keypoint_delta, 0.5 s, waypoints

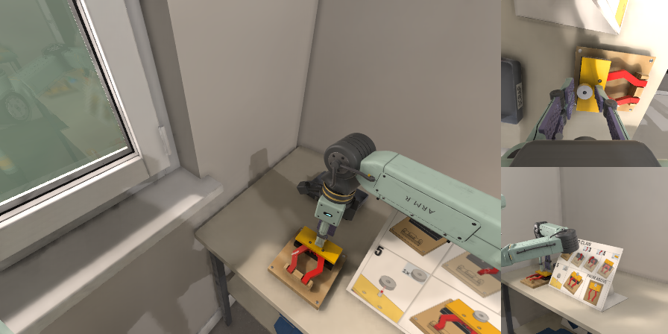R 184 497 339, 1 100 0, -55 0 -84, 35. Base. Camera 571, 0 64 77, 100 0 0

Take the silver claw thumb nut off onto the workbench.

R500500501525499445476499550 B500500500
